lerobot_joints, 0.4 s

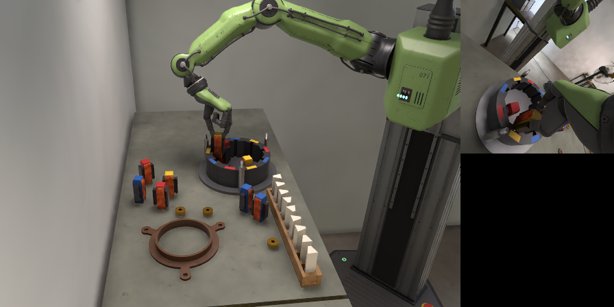R joints -55 136 64 86 17, 476 -408 133, 18 15 -97, -60 80 1, 6, tips 15 33 124, 15 64 125, 7 45 62, -10 43 56. Torso joints 655. Base. Camera 1272 397 725, -63 -59 -50, -69 72 2
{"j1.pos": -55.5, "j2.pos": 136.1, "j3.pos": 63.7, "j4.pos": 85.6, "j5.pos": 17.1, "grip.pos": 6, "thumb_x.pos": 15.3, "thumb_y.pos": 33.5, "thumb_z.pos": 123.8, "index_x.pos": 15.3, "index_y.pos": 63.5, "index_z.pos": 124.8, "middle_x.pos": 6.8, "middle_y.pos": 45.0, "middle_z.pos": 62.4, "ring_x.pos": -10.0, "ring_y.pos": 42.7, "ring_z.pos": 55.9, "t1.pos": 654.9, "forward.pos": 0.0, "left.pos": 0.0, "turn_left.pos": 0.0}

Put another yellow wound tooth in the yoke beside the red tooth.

{"j1.pos": -55.3, "j2.pos": 136.2, "j3.pos": 64.0, "j4.pos": 85.3, "j5.pos": 17.2, "grip.pos": 0, "thumb_x.pos": 20.1, "thumb_y.pos": 71.3, "thumb_z.pos": 104.1, "index_x.pos": 22.7, "index_y.pos": 27.4, "index_z.pos": 105.3, "middle_x.pos": 6.8, "middle_y.pos": 45.1, "middle_z.pos": 62.4, "ring_x.pos": -9.9, "ring_y.pos": 42.3, "ring_z.pos": 56.2, "t1.pos": 650.9, "forward.pos": 0.3, "left.pos": 0.0, "turn_left.pos": 0.0}
